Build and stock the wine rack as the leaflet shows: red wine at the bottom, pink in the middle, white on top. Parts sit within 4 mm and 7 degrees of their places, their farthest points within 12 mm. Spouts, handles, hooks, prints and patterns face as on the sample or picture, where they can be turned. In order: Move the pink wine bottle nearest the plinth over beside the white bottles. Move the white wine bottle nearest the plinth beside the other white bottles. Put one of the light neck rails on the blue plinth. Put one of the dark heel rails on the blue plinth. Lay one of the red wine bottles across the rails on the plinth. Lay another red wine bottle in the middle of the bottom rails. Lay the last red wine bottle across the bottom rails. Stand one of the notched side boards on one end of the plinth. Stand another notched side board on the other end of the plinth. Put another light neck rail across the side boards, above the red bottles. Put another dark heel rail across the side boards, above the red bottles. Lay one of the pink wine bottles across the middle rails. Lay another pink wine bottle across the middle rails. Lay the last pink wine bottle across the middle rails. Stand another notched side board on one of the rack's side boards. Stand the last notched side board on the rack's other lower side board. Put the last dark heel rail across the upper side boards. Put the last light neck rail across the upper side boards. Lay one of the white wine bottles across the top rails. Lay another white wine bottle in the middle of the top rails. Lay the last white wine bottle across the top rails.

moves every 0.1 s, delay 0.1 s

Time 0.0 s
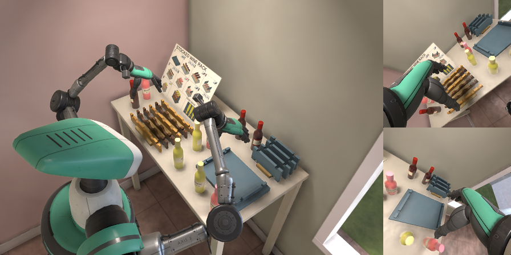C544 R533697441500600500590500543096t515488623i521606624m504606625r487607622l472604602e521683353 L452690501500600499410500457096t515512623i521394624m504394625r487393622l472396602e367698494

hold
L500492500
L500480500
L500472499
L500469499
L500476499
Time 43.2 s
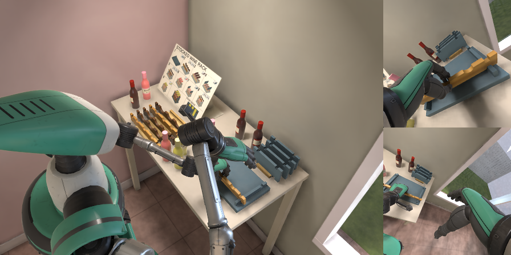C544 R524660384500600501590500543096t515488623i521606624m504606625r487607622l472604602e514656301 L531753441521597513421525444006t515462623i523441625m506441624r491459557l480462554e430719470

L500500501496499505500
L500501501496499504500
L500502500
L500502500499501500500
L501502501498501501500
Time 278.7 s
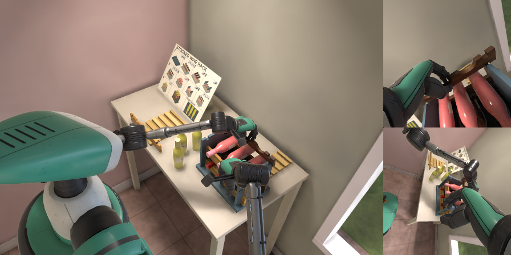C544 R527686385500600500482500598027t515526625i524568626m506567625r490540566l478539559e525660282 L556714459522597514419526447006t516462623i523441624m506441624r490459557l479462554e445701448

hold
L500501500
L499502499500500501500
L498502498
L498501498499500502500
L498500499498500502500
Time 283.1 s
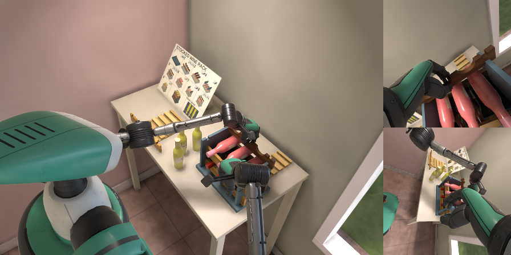C544 R527686385500600500482500598027t515526625i524568626m506567625r490540566l478539559e525660282 L556718459501600503416503445006t516462623i523441624m506441624r490459557l479462554e452693444

hold
hold
L499502499t501490496i499505498m500506497
L499500498t500499500i500500501m500501500
L499500498t500501500i500499500m500499500
L499500498t500502500i500499500m500499500
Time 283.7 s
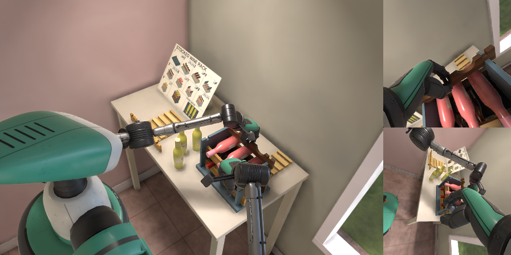C544 R527686385500600500482500598027t515526625i524568626m506567625r490540566l478539559e525660282 L556718459501600503416503445009t516463623i523439625m506440625r490459557l479462554e452693444

Lt500502499i500498499m500498499
Lt500503500i500498500m500498500
Lt500507501i500494500m500494500r500500502l500500502
Lt500508501i500493500m500494500r499499504l500500503
L500498500i500495500m500496500r500500504
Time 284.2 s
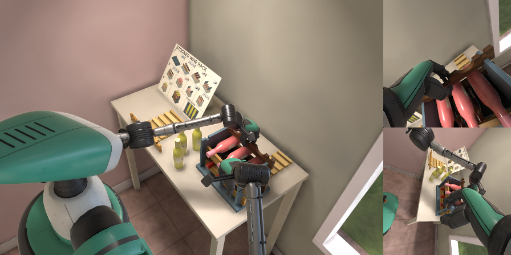C544 R527686385500600500482500598027t515526625i524568626m506567625r490540566l478539559e525660282 L556718459501600503416503445018t516468623i523435625m506435625r491459558l479462555e452693444

L500494500t499507501i500496501m500496501
L499487500i500499501r500500502l500500501
L495476502r500500502l500500501e499491507
L488468506m500499500e496490512
L476466513t500501500r500500502l500499501e488496519
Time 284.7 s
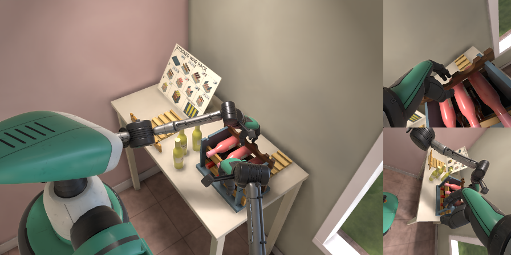C544 R527686385500600500482500598027t515526625i524568626m506567625r490540566l478539559e525660282 L554710459501600503416503445031t515476624i523430626m506430626r490459563l479462558e452690447

L463470519499499500500r500500502e479503524
L453478524l500499501
L448484527r500500502
L445491529499499501500r500501501
L443494529
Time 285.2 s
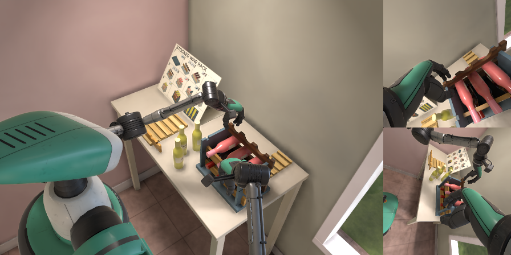C544 R527686385500600500482500598027t515526625i524568626m506567625r490540566l478539559e525660282 L534699470502600503417503444032t515477624i523430626m506430626r490459565l478461559e437695459

L442498529499499501500
L441501530
L441505530499499501500
L440507530
L441511530500499501500e443506511
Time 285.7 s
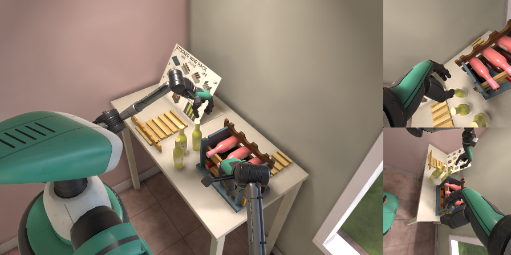C544 R527686385500600500482500598027t515526625i524568626m506567625r490540566l478539559e525660282 L501700486501600502418502443032t515477624i523430626m506430626r490460566l478461559e412702468

L443513529500499501500e441503507
L445517529499499501500
L445519528
L446524527499499501500
L447527526
